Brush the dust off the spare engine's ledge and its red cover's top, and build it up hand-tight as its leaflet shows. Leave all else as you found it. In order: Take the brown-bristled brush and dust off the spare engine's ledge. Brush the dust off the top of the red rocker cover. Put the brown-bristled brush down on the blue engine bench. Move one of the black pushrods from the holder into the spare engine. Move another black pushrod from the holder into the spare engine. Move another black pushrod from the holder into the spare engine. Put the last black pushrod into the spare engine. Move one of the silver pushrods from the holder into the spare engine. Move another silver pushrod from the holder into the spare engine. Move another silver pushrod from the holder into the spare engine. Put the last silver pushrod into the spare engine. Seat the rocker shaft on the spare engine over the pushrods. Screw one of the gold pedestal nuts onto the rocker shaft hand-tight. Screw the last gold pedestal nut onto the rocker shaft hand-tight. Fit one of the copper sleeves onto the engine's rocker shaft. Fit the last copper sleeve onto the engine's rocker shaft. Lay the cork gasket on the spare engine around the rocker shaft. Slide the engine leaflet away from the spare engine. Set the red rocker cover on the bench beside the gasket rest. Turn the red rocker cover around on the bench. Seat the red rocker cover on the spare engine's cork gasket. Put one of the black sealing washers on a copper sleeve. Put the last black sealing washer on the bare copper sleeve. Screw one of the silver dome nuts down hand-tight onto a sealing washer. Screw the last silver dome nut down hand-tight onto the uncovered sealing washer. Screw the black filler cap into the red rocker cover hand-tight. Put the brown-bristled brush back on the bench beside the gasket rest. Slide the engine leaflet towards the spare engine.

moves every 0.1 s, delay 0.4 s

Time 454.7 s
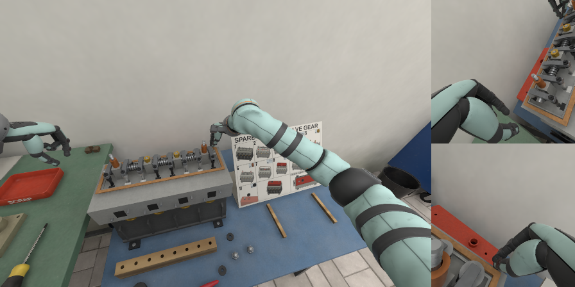C540 R500594357470595492475500597000t511539603i516544606m505538553e578574297 L412567313500600500486500401008t513475605i513446606m505464562e368543231 E496531

R517475487
R518477477
R516484469
R514489464
R514491463
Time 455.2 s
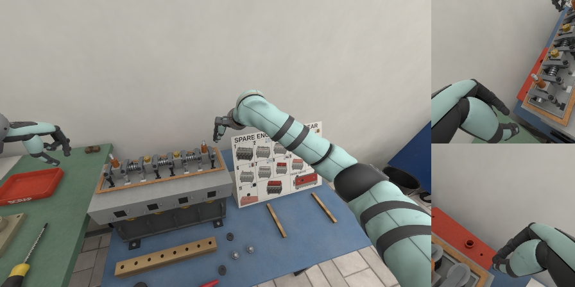C540 R503587358470595492475500597000t511537604i516543606m505538553e581570298 L412567313500600500486500401008t513475605i513446606m505464562e368544231 E496531

R513492464
R511494470
R508495478
R505497487
hold
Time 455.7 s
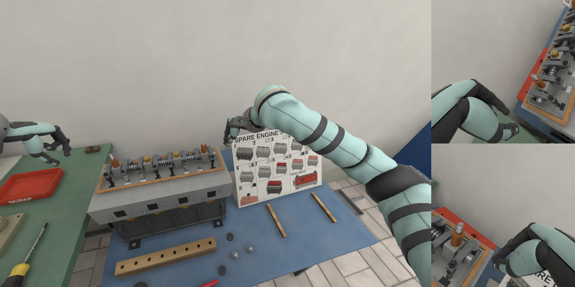C540 R512579341470595493476499597000t511537604i516543606m505538553e594566293 L412567313500600500486500401008t513475605i513446606m505464562e368544232 E496531

hold
hold
hold
R492505495
R484512493501500500500t502504498i499492497m500500502
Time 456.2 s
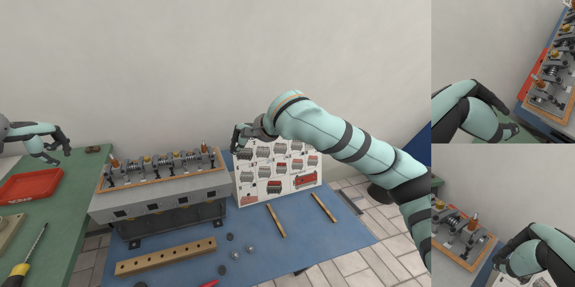C540 R515578332470595492475500597000t511537604i516543606m505538553e600564290 L411567313500600500486500401008t513475605i513446606m505464562e368544232 E496531

R483515493t502495500i498502499m500500505
R484517494t502489500i498510500m500498507
R489517496i499511500m500499507
R494517497500500500500m500500502
R496514498i499504500m500500502
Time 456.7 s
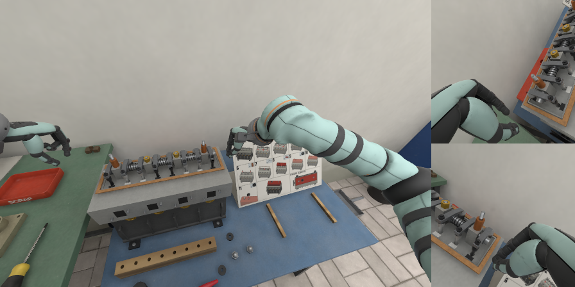C540 R511581331470595492475500597000t511536604i516543605m505538553e598565292 L411567313500600500486500401008t513475605i513446606m505464562e368544232 E496531

R497510498m500500502
R498506497m500500502
R500503497
R501501497
R502499496
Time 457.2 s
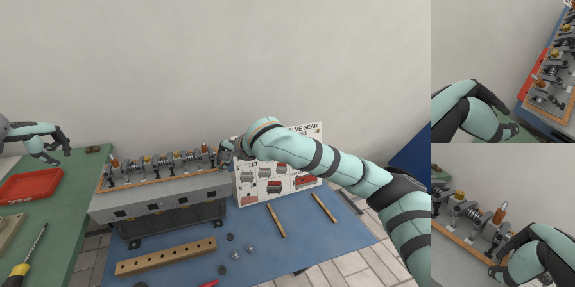C540 R505591329470595492475500597006t513526604i513553605m505537560e594572292 L412567313500600500486500401008t513475605i513446606m505464562e368544232 E496531

hold
hold
R502494500
R503489501
R506483502
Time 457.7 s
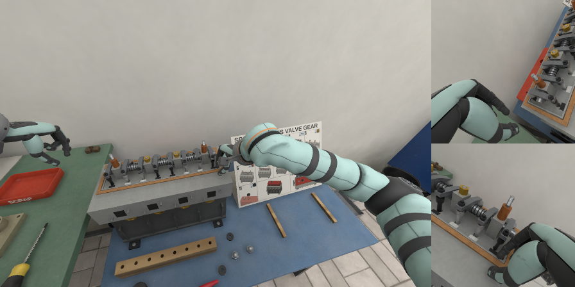C540 R505593328470595492475500597008t513526604i513555605m505537562e594573291 L412567313500600500486500401008t513475605i513446606m505464562e368544232 E496531

R510478502
R516475504
R520475506e512488497
R518480506
R513486504
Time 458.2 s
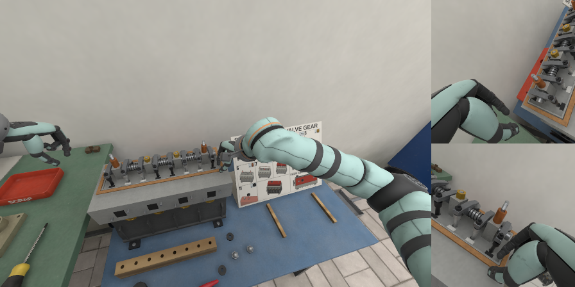C540 R506589328470595492475500597007t513526604i513554605m505537562e594571292 L412567313500600500486500401008t513475605i513446606m505464562e368544232 E496531

R507492502
hold
R501498499
hold
Rt500499500
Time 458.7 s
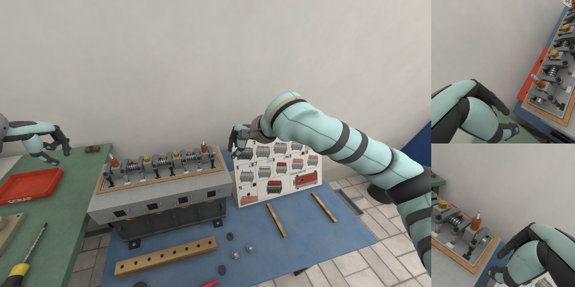C540 R514578331470595492475500597007t513526604i513554605m505537562e600564291 L412566313500600500486500401008t513475605i513446606m505464562e368543232 E496531

Rt500496501i500505501m500500503
Rt499485502i500517502m499503518
Rt500473501i502526501m498521536
Rt500470499i504526499m497542539
Rt501476497i505521497m499549525
Rm500531508
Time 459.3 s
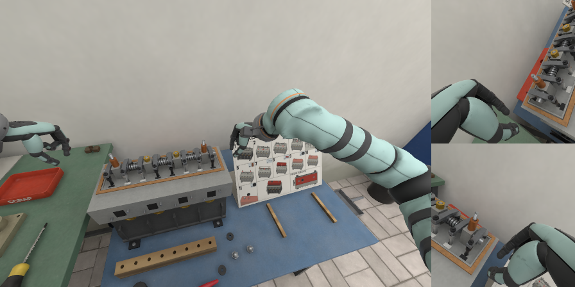C540 R515577332470595492475500597010t513524605i513556606m505536564e600563290 L412566313500600500486500401008t513475605i513446606m505464562e368543232 E496531

Rm501518500
hold
Rm500505500 E498500
E482502
E452504
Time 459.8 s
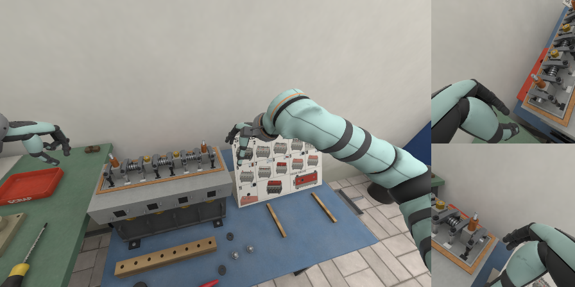C540 R515577332470595492475500597081t513490604i518589604m503583605e600563290 L412566313500600500486500401008t513475605i513446606m505464562e368543232 E496531

E420505
E398507
R501499499 E396507
E413506
E445503
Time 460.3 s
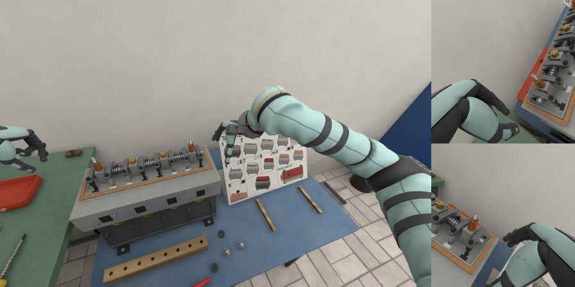C541 R502577333471595489464500593081t513489603i518589604m503589605e592563302 L402566302500600500498500400008t513475605i513446606m505464562e368543216 E489532

hold
hold
hold
hold
hold
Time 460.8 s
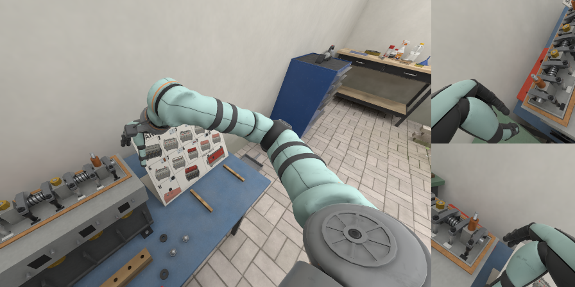C540 R453577322479595477426500568081t513489603i518589604m503589605e547563334 L377566250500600500542500409008t513475605i513446606m505464562e385543158 E462534

hold
R504496513501500499500t500503501i500497501m500497500
R506495528502500498500t500508501i500492501m500492500
R508497539503499496500t500511501i500488501m500488500
R510499546504499495500t499512500i500487500m500488500
R511501549504499494500t499512500i500489500m500488500
R511504550504499494500t499512500i500488500m500488500
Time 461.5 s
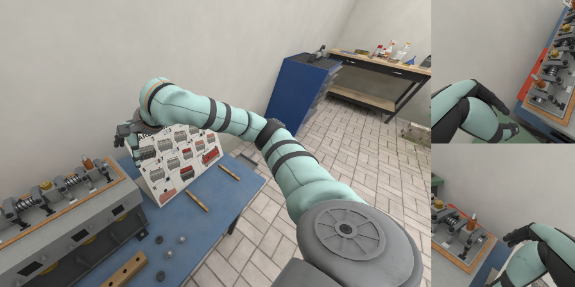C540 R452577324480595477425500566081t513490603i518589604m503589605e546563335 L376566248500600500544500410008t513475605i513446606m505464562e386543156 E461534

R512504550505500494500t500513500i500489500m500488500e496503500
R513505549505500494500t500505500i500498500m500499500
R514505548505499494500t501508499i500496499m500499499
R514505548505499494500t500502500i500497500m500497500
R513506548505499495500t501500500i500498500m500498500
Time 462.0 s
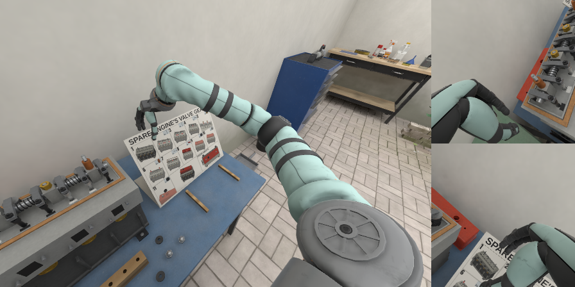C540 R457578349490598483424504565052t512507604i518571605m503571605e548561335 L376566248500600500544500410008t513475605i513446606m505464562e386543156 E461534

R510507546505500495500t500504500i500496500m500496500
R507507536505500495500t500499500i500500501m500499500
R505505524t500504500i500497500m500498500
R503503512503500499500t500499500i500501500
R501500503502500499500
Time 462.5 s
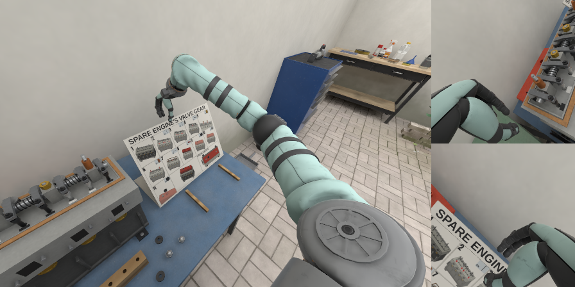C540 R464581377502599490423508563036t513515604i518563605m503565605e544560335 L376566248500600500544500410008t513475605i513446606m505464562e386543156 E461534

R501498499
hold
hold
hold
R500499499
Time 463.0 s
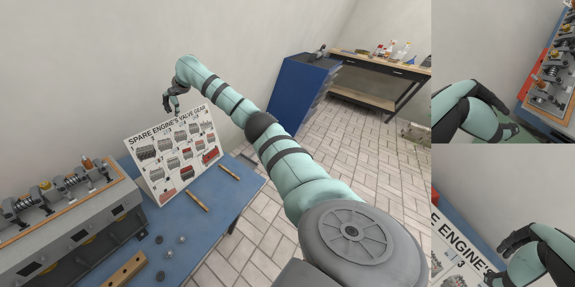C540 R467584389507600494423509563034t513516604i518562605m504563605e538559335 L376566248500600500544500410008t513475605i513446606m505464562e386543155 E461534

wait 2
R501505498
R501512498
R501515499
R501516499
R501514499500500501500
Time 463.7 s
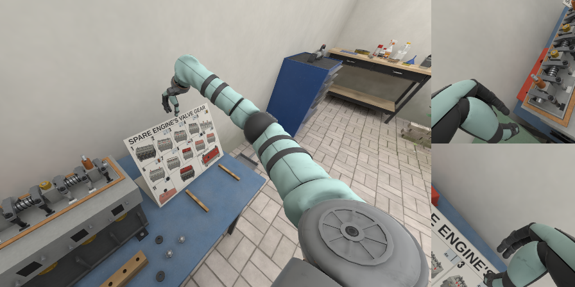C540 R466584389507600495423509564035t513516604i518563605m504563605e538559335 L376566248500600500544500410008t513475605i513446606m505464562e386543156 E461534

R502511498
R502506498
hold
hold
Rt500502500i500497500m500497500
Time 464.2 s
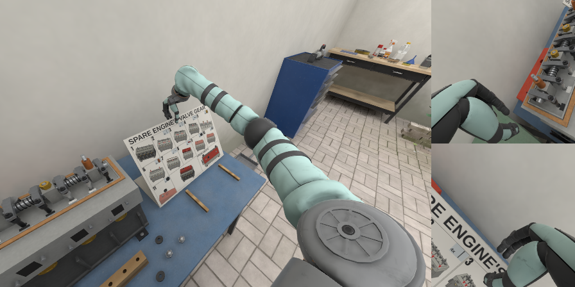C540 R466593389507600495423509564035t513516604i518563605m504563605e539563334 L376566248500600500544500410008t513475605i513446606m505464562e386543155 E461534

Rt500504500i500495500m500495500
Rt500504500i500495500m500495500
Rt500504500i500495500m500495500
Rt500504500i500495500m500495500
Rt500504500i500495500m500495500
Rt500504500i500495500m500495500
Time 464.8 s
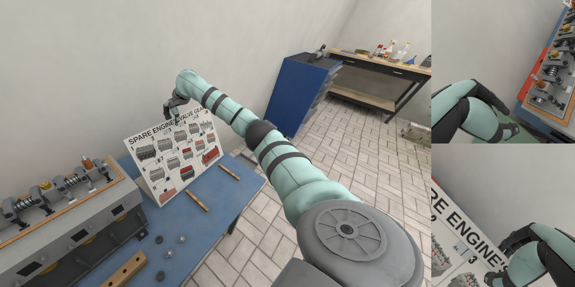C540 R466595389506600495423508564029t513518604i518560605m504559605e540564334 L376566248500600500544500410008t513475605i513446606m505464562e386543156 E461534

Rt500504500i500495500m500495500
Rt500504500i500494500m500495500
Rt500504500i500494500m500495500
Rt500504500i500494500m500495500
Rt499504500i500494500m500495500
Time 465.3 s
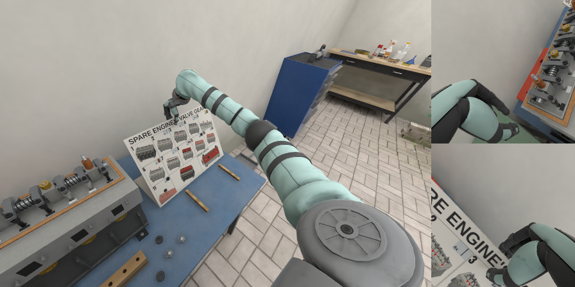C540 R466595389506600495423508563017t513523604i518552605m504552605e540564334 L376566248500600500544500410008t513475605i513446606m505464562e386543156 E461534

Rt499504500i500499499m500494499
Rt500505500m500496500
Rt500503499i500496498m500499499
Rt501508497i499492498m500498498
Rt502514495i499488497m500495497
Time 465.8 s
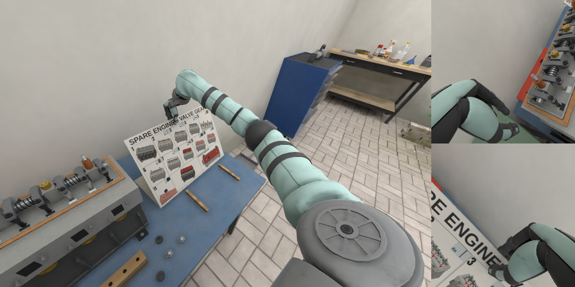C540 R466595389506600495423508564004t513529604i518545606m504545606e540564334 L376566248500600500544500410008t513475605i513446606m505464562e386543155 E461534

Rt502515494i499488496m500494497
Rt502515494i499488495
R502498500i498487495
R506497506500499500500i497489495
R512496513m501496498
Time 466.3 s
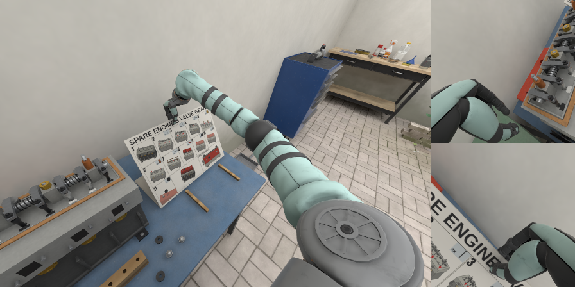C540 R466595389507600495423508564000t513531604i518543606m503543605e540564334 L376566248500600500544500410008t513475605i513446606m505464562e386543155 E461534

R516497518500498501500
R518498521501497501500
R519498522501497500500
R518498521500497500500
R515499517
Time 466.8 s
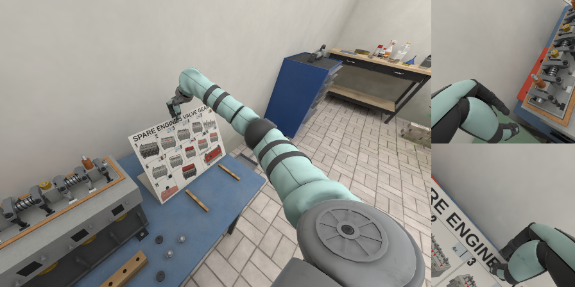C540 R470594393507600494422509562000t512530604i514542605m503542605e540563334 L376566248500600500544500410008t513475605i513446606m505464562e386543156 E461534

R512500512501499500500t501515494i502487495m500498499
R507500506
hold
Rt498516494i498487494
Ri496488495m500500501
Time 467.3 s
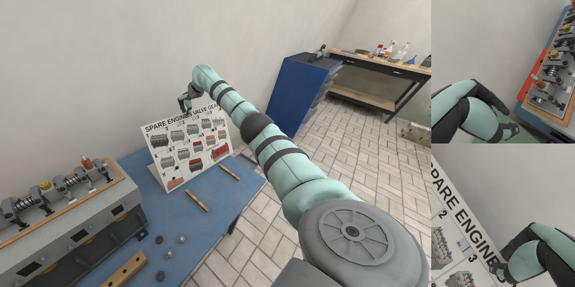C540 R479594404507600494420510559000t513531604i514543605m504541604e536559335 L376566248500600500544500410008t513475605i513446606m505464562e386543155 E461534

R501498499501499501500
Lt512495500i499491501m500500505
R502498498501500501500m500498498 Lt532481493i499467497m499491526
R502498498501500501500i500486494m500498498 Lt541465480i502448487m497455543
Lt531454467i508448480m497418526
